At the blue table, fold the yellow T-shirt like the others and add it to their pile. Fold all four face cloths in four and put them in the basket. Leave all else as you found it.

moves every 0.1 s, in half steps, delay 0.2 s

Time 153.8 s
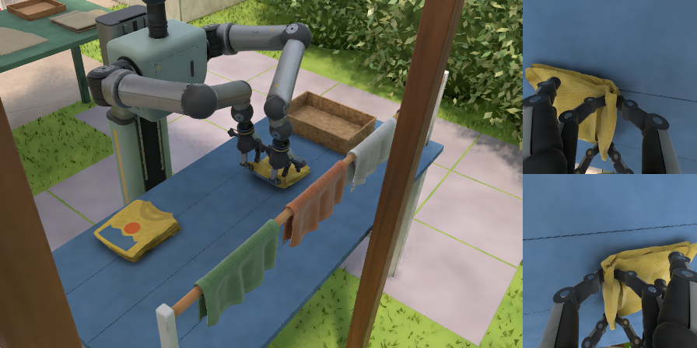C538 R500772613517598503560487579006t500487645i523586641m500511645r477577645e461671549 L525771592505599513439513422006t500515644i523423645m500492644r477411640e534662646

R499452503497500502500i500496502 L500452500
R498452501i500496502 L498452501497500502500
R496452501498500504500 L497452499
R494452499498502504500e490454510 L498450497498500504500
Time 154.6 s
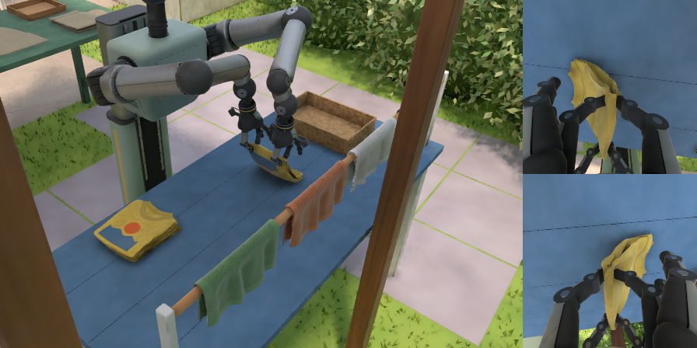C538 R500751612514599500561492579006t500487645i523578645m500511646r477577645e457652553 L525750592501600509439508421005t500514643i523423645m500492644r477411640e533650654

R493454493498500504500e482460505 L492454491497500502500e480462506
R493454493498500504500e476450511 L492452491498500504500
R490454492497500502500e475452510 L492454491498500504500
R489454491497500502500e476464504 L493454490
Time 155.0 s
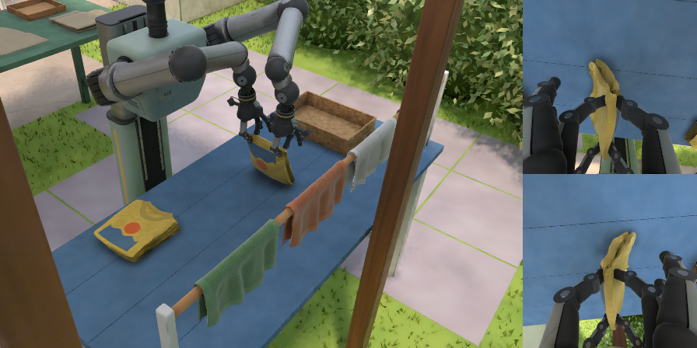C538 R498739611511599498561495579006t500487645i523578645m500511646r477577645e453643554 L523738590498600508438505421005t500514644i523423645m500492644r477411640e529642655

R489456491497500502500e480472502 L492456488497498502500e482474502
R490462490497500502500e477468506 L490460490e478468503
R490466490e472460509 L492464491497500502500e478470500
R490472492499500503500e476466507 L492472491
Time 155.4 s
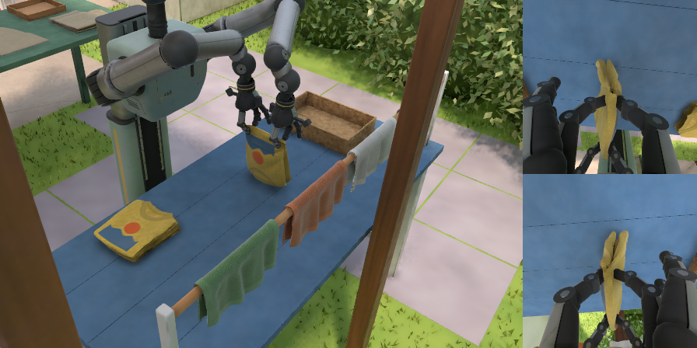C538 R497730609510599495561497579006t500487645i523578645m500511646r477577645e448635555 L522729588496600506439502421005t500514644i523423645m500492644r477411640e525636656

R491476494499502503500 L492476491499500503500
R494480495498502501500 L494480492
R494484495498500501500 L495484493
R495488496 L496488498
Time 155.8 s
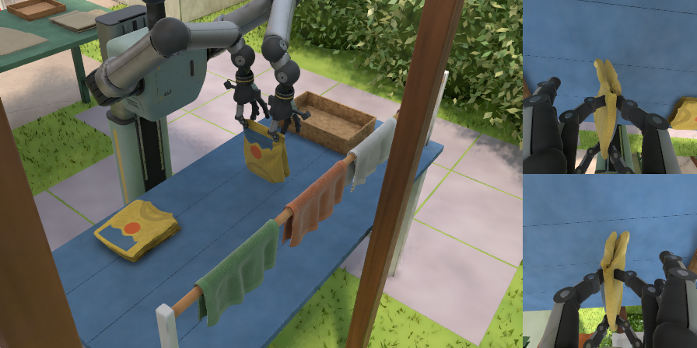C538 R495724607509599495561499579006t500487645i523578645m500511646r477577645e444630556 L520723586495600505439501421005t500514644i523423645m500492644r477411640e522633656

L497494499498500501500
R497498499 L497498499
R498500501
hold
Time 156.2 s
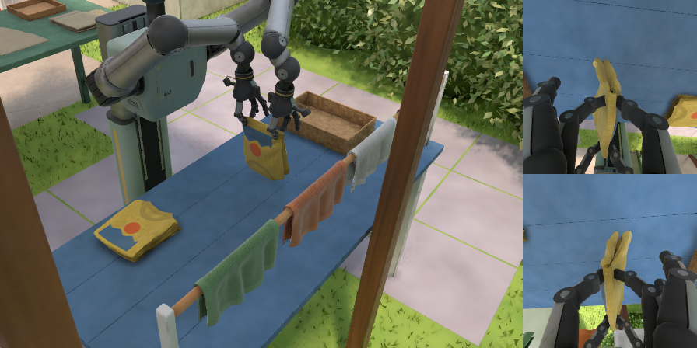C538 R495722606508599494561500579006t500487645i523578645m500511646r477577645e442629556 L520720585494600504439500421005t500514644i523423645m500492644r477411640e522632656

hold
hold
R497502499500498500500 L499500503500498500500
R496502498500494500500 L501500504500494500500
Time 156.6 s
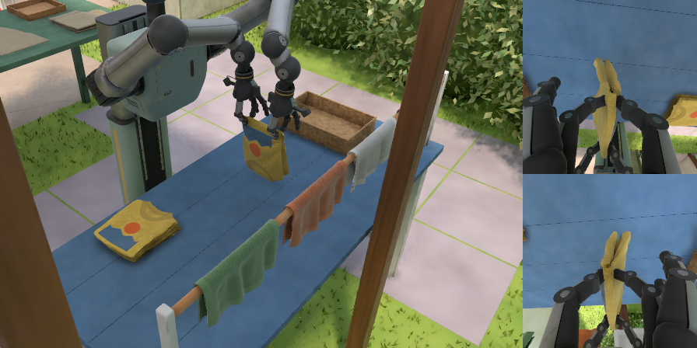C538 R495722606508599494561500579006t500487645i523578645m500511646r477577645e443629556 L520720585494600504439500421005t500514644i523423645m500492644r477411640e522632656

R492500496500486500500 L502500506499486498500
R490498492500480500500 L504500509499480498500
R489498488500474500500 L506498513500474500500
R490498485500470500500 L509498516500468500500
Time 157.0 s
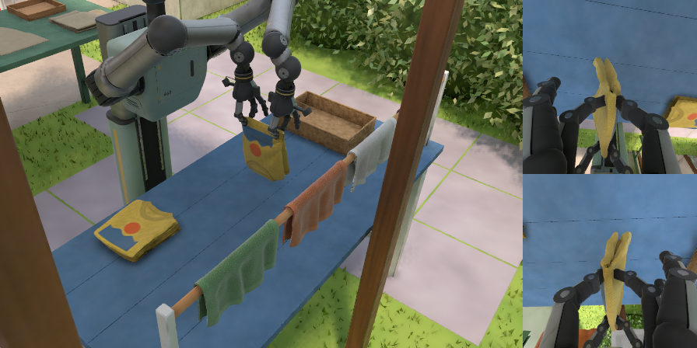C538 R494722605508600495555500583006t500487645i523578645m500511646r477577645e441629554 L520720586494600504445500417005t500514644i523423645m500492644r477411640e523633658

R490498482500466500500 L508498519500464500500e503494522
R489498481500462500500 L505498521500462500500e499488523
R489498481500460500500 L503496522502462499500t500488495
R492498478500460500500 L503498522502462499500
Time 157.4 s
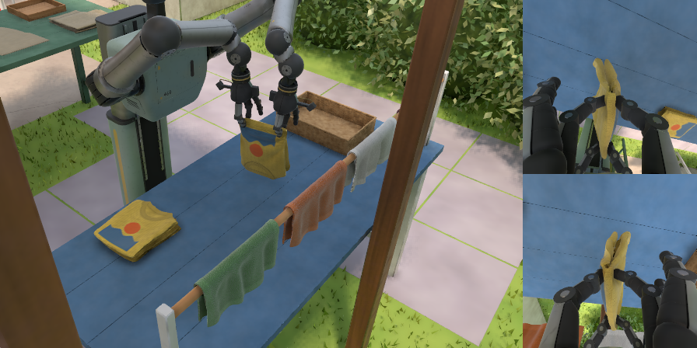C538 R492721601510599497534500594006t500487645i523578645m500511646r477577645e437628550 L523720590493600502467500406005t500514643i523423645m500492644r477411640e524632663

R495498479498462501500t500508497m500490496e477494484 L503498522500460500500
R495498479500462500500t500507497e477492487 L501498523500460500500
R496498481500460500500t500506498m500492497 L500498524500462500500
R498498480500462500500 L497498524500462500500e502496528
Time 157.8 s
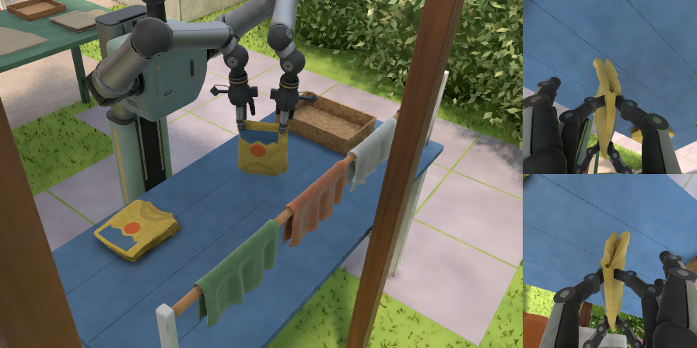C538 R491720597510599500504500600006t500487644i523578645m500511646r477577645e432627546 L523719594493600500496500400005t500514643i523423645m500492644r477411640e527633669

R501498477500462500500 L496498522500460500500e495488528
R504496478500460500500 L493496522500460500500e499494527
R504496481500460500500m500491497 L490498521500462500500m500517492e505502525
R505498479500462500500 L491498523500462500500
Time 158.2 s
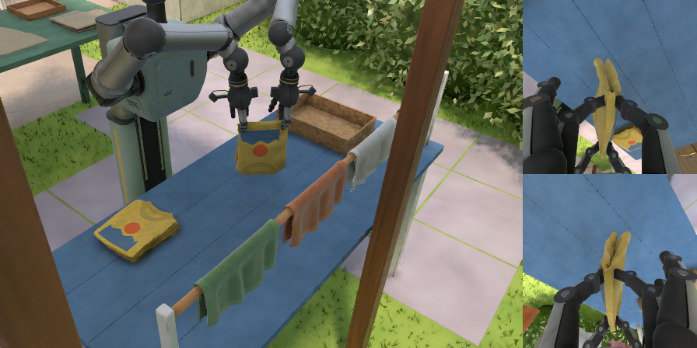C538 R491720592510599503475500597006t500487645i523578645m500511646r477577645e428627543 L523718599493600498525500403005t500514643i523423645m500492644r477411640e527632675

R506498481500462500500 L490496521500462500500t500488495
R509498482500460500500 L488496521502460499500
R510498483499460498500 L485498520502460499500
R510498483499462498500 L484498519500462500500
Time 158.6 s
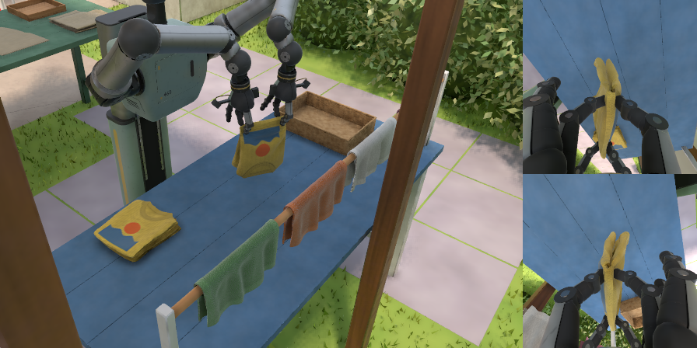C538 R493719587509599506448499585006t500487645i523578645m500511646r477577645e427626541 L521717603494600496552500415005t500514643i523423645m500492644r477411640e529634681

R513496484500460500500 L482498517500460500500e492490520
R514496485498460501500 L482498517500460500500e486482519
R514498485498460501500 L481496515500460500500e492490517
R516498489500462500500 L480498514500460500500e499500513
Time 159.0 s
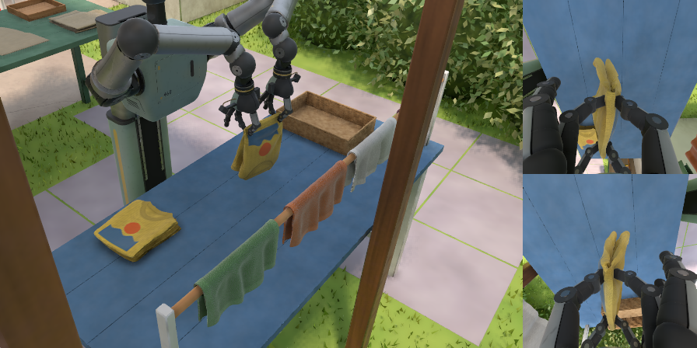C538 R496718584507599508425500566005t500487645i523578645m500511646r477577645e427626542 L518717607496600495575500434005t500514643i523423645m500492644r477411640e528632685

R518498490500462500500 L480498514500460500500
R518498490500460500500 L479498512500460500500
R519498492500460500500e510490522 L477496509500462500500
R520498494500462500500 L476498507501462502500
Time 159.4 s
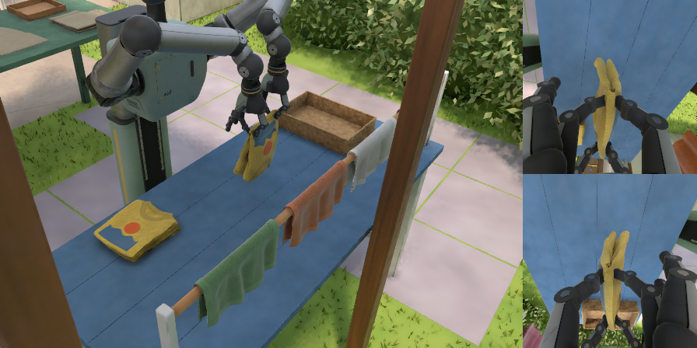C538 R500718581504599509409500541005t500488645i523578645m500511646r477577645e429625545 L515716610497600493591500459005t500514643i523423645m500492644r477411640e528632688

R518496495499462498500 L476498507501460502500
R519496496499460498500 L477498506500460500500
R520498498500460500500 L475496503500460500500
R520498501500462500500 L475498503500462500500e490490490
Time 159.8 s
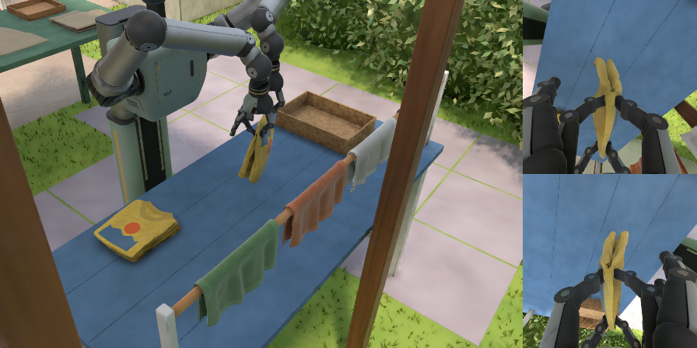C538 R505717579501600510400500509005t500488645i523578645m500511646r477577645e432623551 L509715612499600493600500491005t500514643i523423645m500492644r477411640e528633689

R521498502500460500500 L476498500502462499500
R519498504500460500500 L476498497500460500500
R521498505500460500500 L475498495500460500500
R519498506500462500500 L477498494500460500500
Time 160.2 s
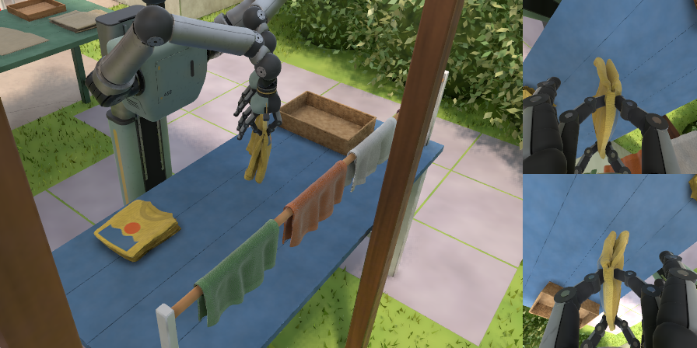C538 R510716580498599510401500483005t500488645i523578645m500511646r477577645e436623557 L505715612501600493599500516005t500514643i523423645m500492644r477411640e527631686

R518498509502462499500 L477498494500460500500
R518498509502462499500 L477496491500460500500
R518496512500460500500 L479498490500462500500e486484480
R515496511499460498500 L479498488500462500500e474472484
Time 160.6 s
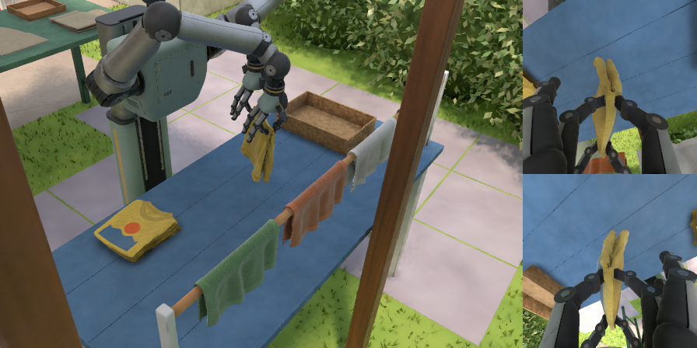C538 R514716581495599510411500455005t500488645i523578645m500511646r477577645e440622564 L501714610503600494589500545004t500514643i523423645m500492644r477411640e526630682

R513498513499464498500 L480498489500462500500e477478484
R511498512500468500500 L482498488500466500500e488490482
R511498512500472500500 L488498489500472500500
R507500510500478500500 L490498492500478500500
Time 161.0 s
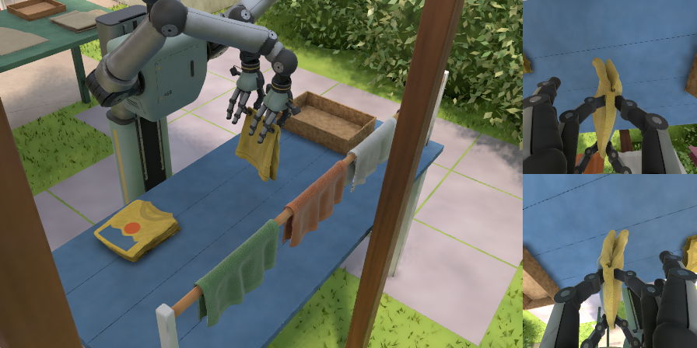C538 R518715583493599507427500432005t500488645i523578645m500511646r477577645e443622571 L497713608505600495573500568004t500514643i523423645m500492644r477411640e521625678

R503500508500484500500 L491500494500484500500
R501500504500492500500 L493500497500492500500
L497500499500496500500
hold
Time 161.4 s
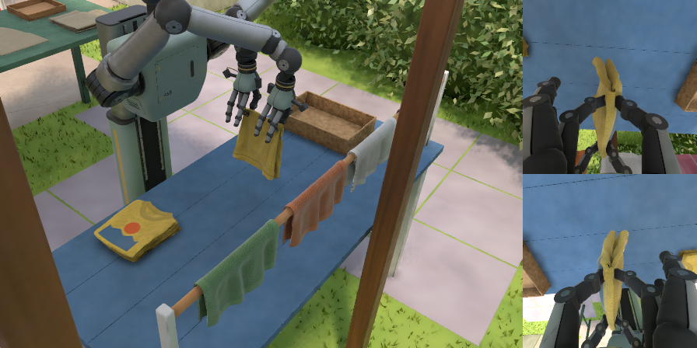C538 R520714585492599506438500421005t500488645i523578645m500511646r477577645e444623575 L495713606505600496562500579004t500514643i523423645m500492644r477411640e521625676

hold
hold
B500499500
B497494500
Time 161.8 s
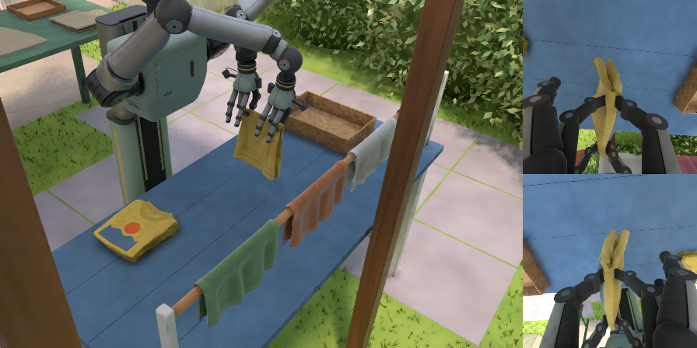C538 R520714585492599506438500421005t500488645i523578645m500511646r477577645e444623575 L495713606505600496561500579004t500514643i523423645m500492644r477411640e521625676

B494485500
B490475500
B487466500
B484459500
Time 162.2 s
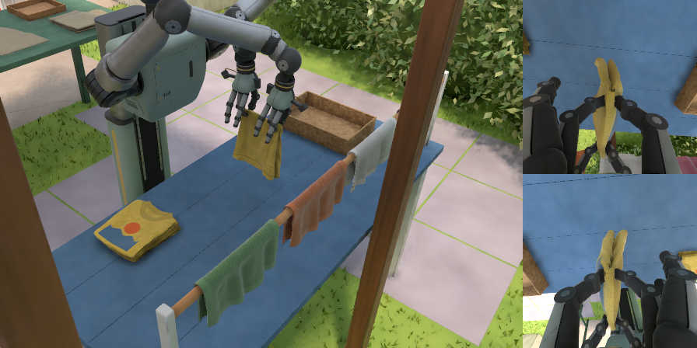C538 R517715584491599506438499421005t500488645i523578645m500511646r477577645e439623571 L492713604505600496561500579004t500514643i523423645m500492644r477411640e516625673

B482453500
B479447500
B477444500
B476440500
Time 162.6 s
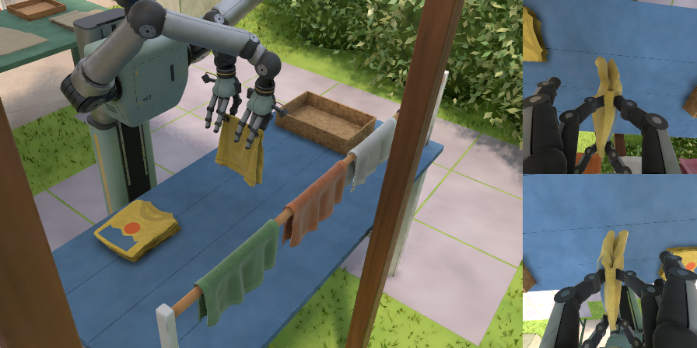C538 R499715573491599506438500421005t500488645i523578645m500511646r477577645e420623560 L474713593505600496561500579004t500514643i523423645m500492644r477411640e497625662

B475436500
B475435500
B475437500
R499500503500498500500 B475438500
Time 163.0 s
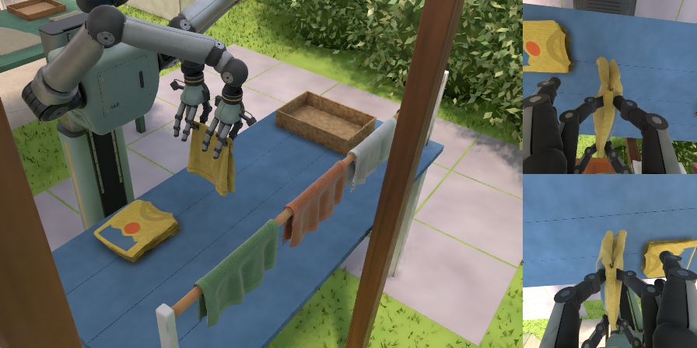C538 R474714558491599506438500421005t500488645i523578645m500511646r477577645e395623546 L449713579505600496561500579004t500514643i523423645m500492644r477411640e472625647

R499500503 B477441500
B478444500
B480450500
B483457500
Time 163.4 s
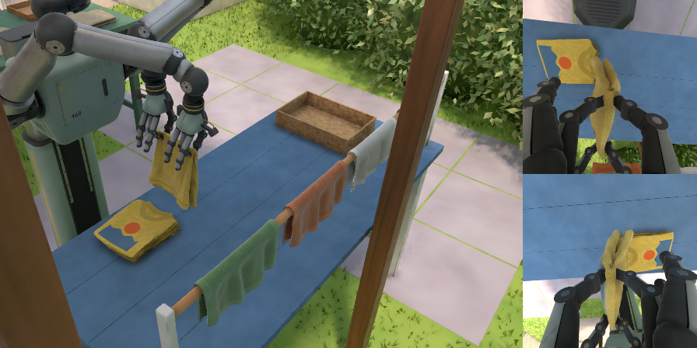C538 R446714542492599506439500421005t500488645i523578645m500511646r477577645e371623531 L422713563505600496561500579004t500514643i523423645m500492644r477411640e448625633

B486464500
B489472500
B493481500
B496490500
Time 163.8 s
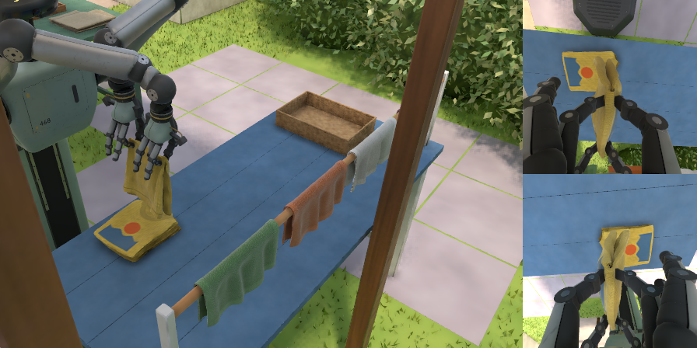C538 R432714533492599506439500421005t500488645i523578645m500511646r477577645e356623522 L407713554506600496561500579004t500514643i523423645m500492644r477411640e433625624

hold
hold
hold
hold
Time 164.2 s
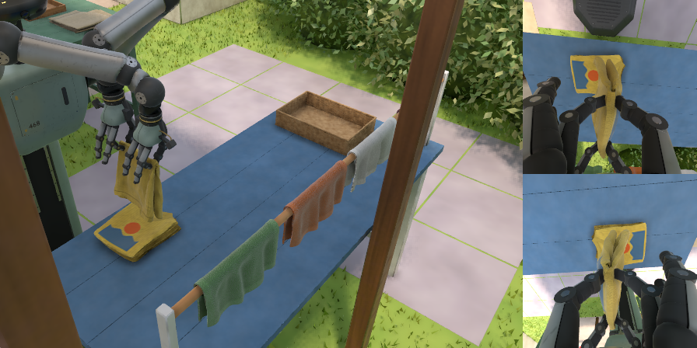C538 R429714531492599506439500421005t500488645i523578645m500511646r477577645e354623521 L404713552505600496561500579004t500514643i523423645m500492644r477411640e430625622

hold
hold
hold
hold
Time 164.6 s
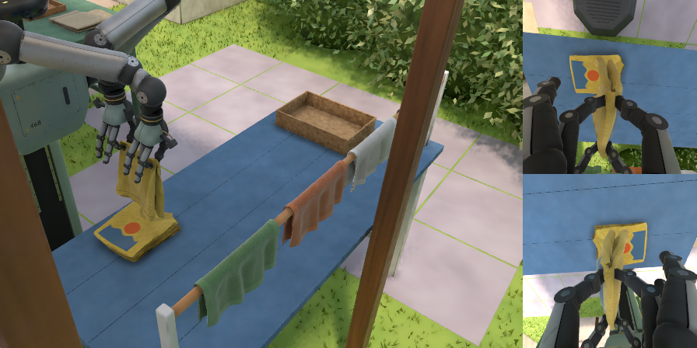C538 R429714532491599506439500421005t500488645i523578645m500511646r477577645e354623521 L404713552505600496561500579004t500514643i523423645m500492644r477411640e430625622

hold
hold
hold
hold
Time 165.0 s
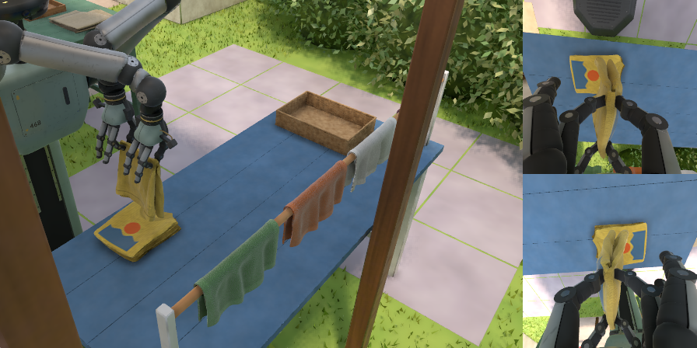C538 R429714532491599506439500421005t500488645i523578645m500511646r477577645e354623521 L404713552505600496561500579004t500514643i523423645m500492644r477411640e430625622

hold
hold
hold
hold
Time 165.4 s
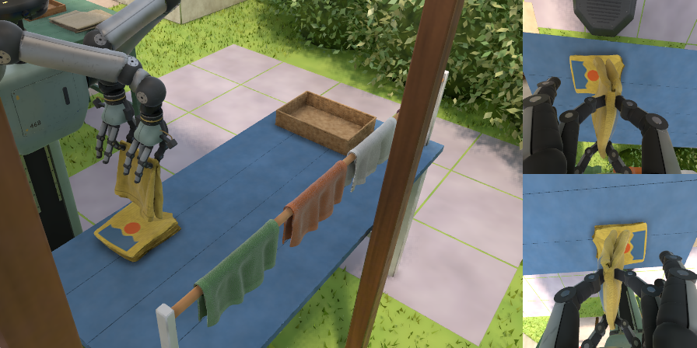C538 R429714532491599506439500421005t500488645i523578645m500511646r477577645e354623521 L404713552505600496561500579004t500514643i523423645m500492644r477411640e430625622

hold
hold
hold
hold
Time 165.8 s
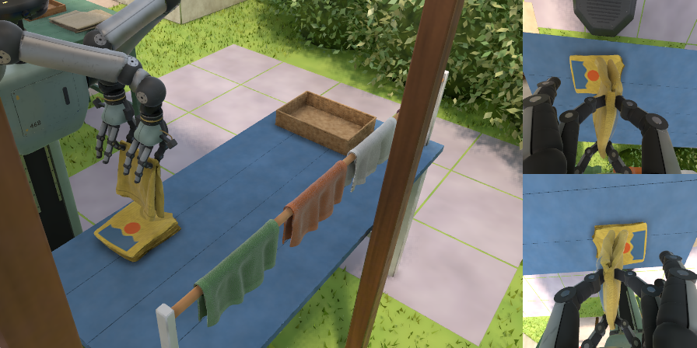C538 R429714532491599506439500421005t500488645i523578645m500511646r477577645e354623521 L404713552505600496561500579004t500514643i523423645m500492644r477411640e430625622

hold
hold
hold
hold
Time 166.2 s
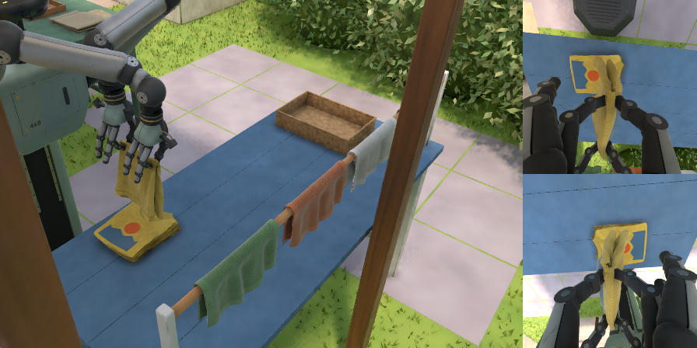C538 R429714532491599506439500421005t500488645i523578645m500511646r477577645e354623521 L404713552505600496561500579004t500514643i523423645m500492644r477411640e430625622

hold
hold
hold
hold
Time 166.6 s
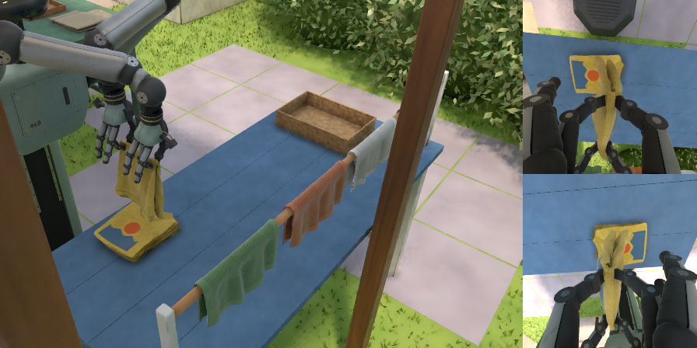C538 R429714532491599506439500421005t500488645i523578645m500511646r477577645e354623521 L404713552505600496561500579004t500514643i523423645m500492644r477411640e430625622

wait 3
R498502501 L498502501
R499502503502500499500 L499502503502500499500
R502504506505500497500 L502504506505500497500
R503506508505500494500 L503506508507500495500
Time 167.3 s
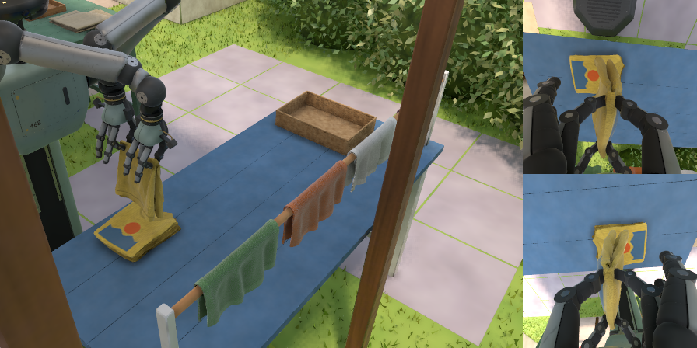C538 R429714532492599506439500421005t500488645i523578645m500511646r477577645e354623521 L404713552505600496561500579004t500514643i523423645m500492644r477411640e430625622

R504506509507500493500 L504508509507500493500e488488489
R506508513509500492500 L505508511507500493500e480482489
R506510515510500493500t500506497 L506508513509500492500e477480487
R509510516512502492500 L507510514512498492500e473482482
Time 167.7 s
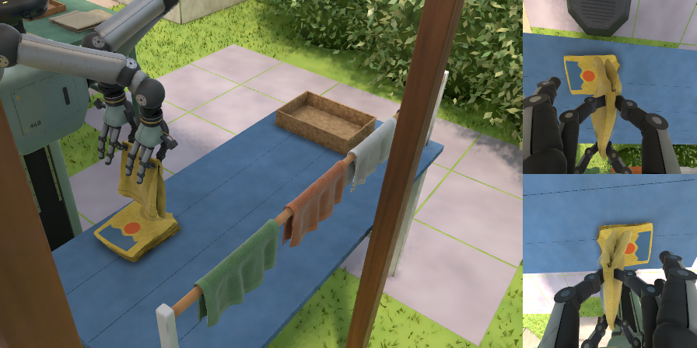C538 R431715534496599511439506421005t500488645i523578645m500511646r477577645e353624516 L406714554509600501561493579004t500514643i523423645m500492644r477411640e427623620

R510510515510502490500t500506498 L509510516513498491500
R509512516510500490500 L509510516513500491500
R507512517512500489500 L509510516510500490500e481488479
R510512518512500489500 L509512516510500490500e476484480
